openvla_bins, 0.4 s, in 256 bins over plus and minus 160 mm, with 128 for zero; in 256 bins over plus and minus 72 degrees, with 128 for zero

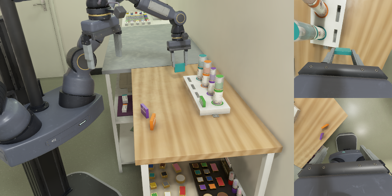R -128 -122 769, 5 88 48, -59 41 -69, 110. L 167 -174 1274, 9 94 32, -98 13 -13, 53. Base. Camera 564, -5 -88 -48

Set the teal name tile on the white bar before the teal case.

128 128 128 128 128 128 255 147 135 113 124 62 92 99 128 128 128
